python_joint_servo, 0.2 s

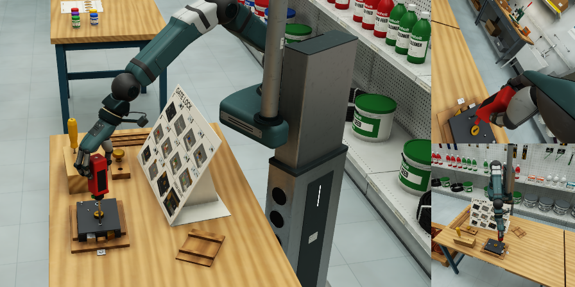R joints -87 43 81 20 -3, 86 683 224, 3 -2 -100, 2 100 -2, 36, tips 16 21 124, 24 72 125, 7 72 125. Torso joints 695. Base. Camera -1122 1404 1080, 63 -61 -48, -68 -73 3
arm.servo_j([-1.513, 0.754, 1.407, 0.353, -0.051])
arm.gripper.move(0.036)
arm.move_thumb(0.016, 0.021, 0.124)
arm.move_index(0.024, 0.072, 0.125)
arm.move_middle(0.007, 0.072, 0.125)
torso.move(0.695)
base.move(0.000, 0.000, 0.000)

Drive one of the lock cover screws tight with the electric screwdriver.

arm.servo_j([-1.512, 0.763, 1.406, 0.354, -0.051])
arm.gripper.move(0.021)
arm.move_thumb(0.020, 0.047, 0.117)
arm.move_index(0.022, 0.059, 0.122)
arm.move_middle(0.006, 0.058, 0.120)
